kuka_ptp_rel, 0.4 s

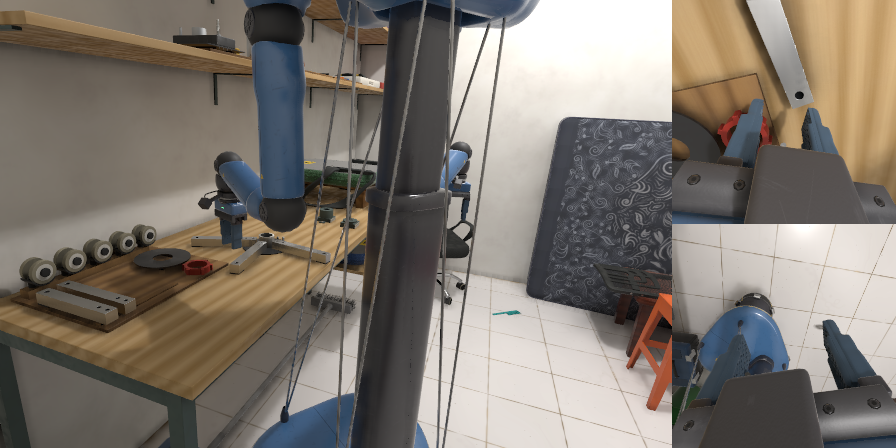R joints 69 -2 115 0 -113 -34, 199 -523 127, 0 0 -100, -57 -82 0, 76. L joints 2 -13 119 0 -105 -79, 351 224 89, 0 -1 -100, -97 -22 0, 42. Torso joints 720. Base. Camera -716 576 483, 80 -53 -29, -54 -84 5

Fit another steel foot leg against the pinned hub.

R: PTP_REL {A1 0.00, A2 -0.04, A3 0.07, A4 0.00, A5 -0.02, A6 0.00}
L: PTP_REL {A1 19.29, A2 -2.19, A3 1.62, A4 -0.02, A5 0.68, A6 11.10}
